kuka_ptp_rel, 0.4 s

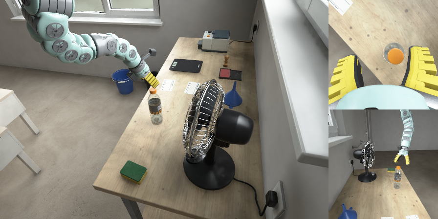R joints -116 -8 -12 26 153 17 11, 117 204 250, -10 43 -90, 98 21 0, 67. Torso joints 1098. Camera 804 -48 731, -67 31 -67, 47 88 -7

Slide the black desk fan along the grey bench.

PTP_REL {A1 -4.49, A2 -2.84, A3 3.02, A4 2.49, A5 1.01, A6 -0.07, A7 -1.29}
GRIP(26.7)
